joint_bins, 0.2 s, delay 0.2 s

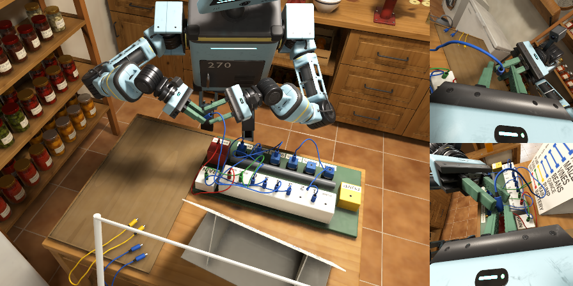R joints 87 52 -45 120 -84 59 -12, 486 -109 255, 28 81 -52, 95 -32 1, 13. L joints 76 17 -44 116 -122 51 37, 492 -86 273, 34 -92 -18, -75 -39 54, 34. Torso joints 419. Base. Camera 1311 -75 1023, -68 0 -73, 0 100 1

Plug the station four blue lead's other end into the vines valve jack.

128 128 128 128 128 128 128 0 128 128 128 128 128 128 128 0 128 128 128 128
